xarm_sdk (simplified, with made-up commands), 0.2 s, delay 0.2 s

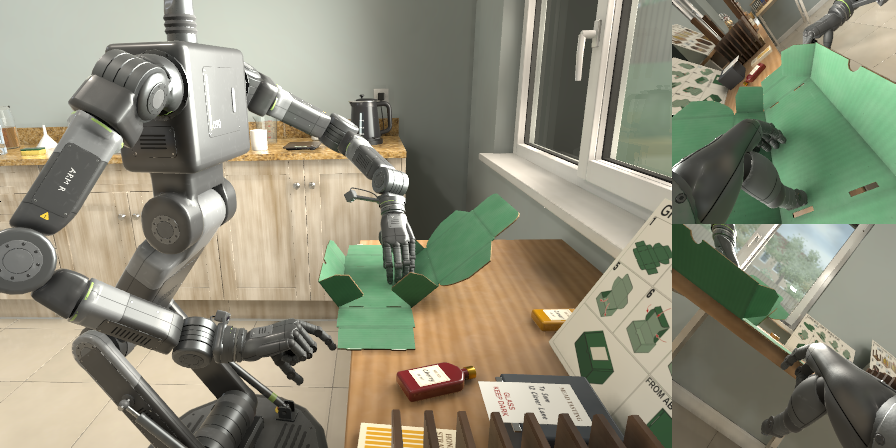R 312 -224 717, 68 20 -71, 68 20 71, 52, tips 15 -4 124, 21 87 126, 5 40 64, -10 37 58, -27 36 54. L 420 83 777, 1 0 -100, -23 97 0, 75, tips 18 -1 125, 21 -91 125, 5 -90 124, -12 -93 122, -28 -94 107. Base. Camera 525 -955 1216, -21 93 -29, 98 21 -3
right.set_servo_cartesian([311.7, -224.5, 717.3, 135.2, 0.0, 106.6])
right.set_gripper_position(465)
right.move_thumb(15.1, -4.0, 124.3)
right.move_index(21.2, 86.5, 125.8)
right.move_middle(5.3, 40.4, 64.0)
right.move_ring(-9.6, 37.5, 58.5)
right.move_little(-26.9, 36.5, 54.0)
left.set_servo_cartesian([419.6, 83.3, 776.6, -179.9, 0.4, -166.5])
left.set_gripper_position(664)
left.move_thumb(18.3, -0.5, 124.8)
left.move_index(21.1, -91.1, 125.1)
left.move_middle(4.5, -90.0, 124.5)
left.move_ring(-12.3, -93.0, 121.6)
left.move_little(-27.9, -94.2, 107.4)
base.move(0.0, 0.0, 0.0)

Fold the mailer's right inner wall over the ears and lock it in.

right.set_servo_cartesian([340.9, -221.3, 749.1, 135.6, 0.0, 107.1])
right.set_gripper_position(461)
right.move_index(20.7, 87.2, 125.3)
right.move_middle(5.3, 39.8, 64.4)
right.move_ring(-9.5, 37.4, 58.2)
right.move_little(-26.6, 36.1, 54.3)
left.set_servo_cartesian([417.6, 86.7, 766.1, -180.5, 0.1, -166.6])
left.set_gripper_position(653)
left.move_thumb(15.5, -2.5, 125.0)
left.move_index(21.3, -90.6, 125.6)
left.move_middle(4.3, -91.0, 125.5)
left.move_ring(-12.4, -92.4, 121.7)
left.move_little(-28.1, -93.7, 107.8)
base.move(0.0, -0.2, 0.0)
